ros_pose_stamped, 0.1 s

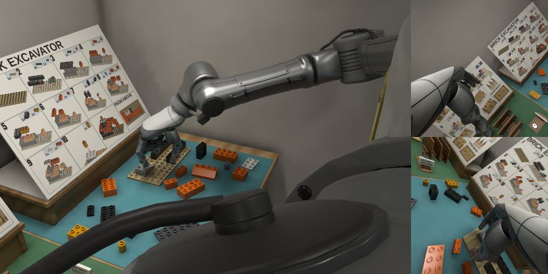R 671 -245 65, 6 -4 -100, 70 72 1, 32, tips 13 17 134, 16 84 135, 7 47 80, -11 43 71. L 607 185 370, 0 0 -100, -100 0 0, 104, tips 9 10 133, 25 -112 135, 6 -113 135, -11 -113 131. Base. Camera 87 282 581, 55 -67 -50, -77 -63 0
right_pose: {position: {x: 0.6709, y: -0.2454, z: 0.0648}, orientation: {x: 0.375, y: 0.926, z: -0.010, w: 0.034}}
right_gripper: {position: 0.0325}
right_thumb: {thumb_x: 0.0131, thumb_y: 0.0171, thumb_z: 0.1339}
right_index: {index_x: 0.0158, index_y: 0.0844, index_z: 0.1352}
right_middle: {middle_x: 0.0068, middle_y: 0.0471, middle_z: 0.0802}
right_ring: {ring_x: -0.0106, ring_y: 0.0434, ring_z: 0.0709}
left_pose: {position: {x: 0.6073, y: 0.1846, z: 0.3701}, orientation: {x: 0.707, y: -0.707, z: -0.001, w: 0.001}}
left_gripper: {position: 0.1037}
left_thumb: {thumb_x: 0.0088, thumb_y: 0.0099, thumb_z: 0.1331}
left_index: {index_x: 0.0249, index_y: -0.1125, index_z: 0.1348}
left_middle: {middle_x: 0.0065, middle_y: -0.1126, middle_z: 0.1353}
left_ring: {ring_x: -0.0114, ring_y: -0.1133, ring_z: 0.1313}
base: {forward: 0.0000, left: 0.0000, turn_left: 0.000}

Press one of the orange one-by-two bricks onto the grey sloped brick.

right_pose: {position: {x: 0.6531, y: -0.2465, z: 0.0637}, orientation: {x: 0.305, y: 0.952, z: -0.005, w: 0.021}}
right_gripper: {position: 0.0327}
right_thumb: {thumb_x: 0.0130, thumb_y: 0.0175, thumb_z: 0.1339}
right_index: {index_x: 0.0158, index_y: 0.0843, index_z: 0.1352}
right_middle: {middle_x: 0.0068, middle_y: 0.0472, middle_z: 0.0803}
right_ring: {ring_x: -0.0106, ring_y: 0.0430, ring_z: 0.0711}
left_pose: {position: {x: 0.6072, y: 0.1846, z: 0.3700}, orientation: {x: 0.707, y: -0.707, z: -0.001, w: 0.001}}
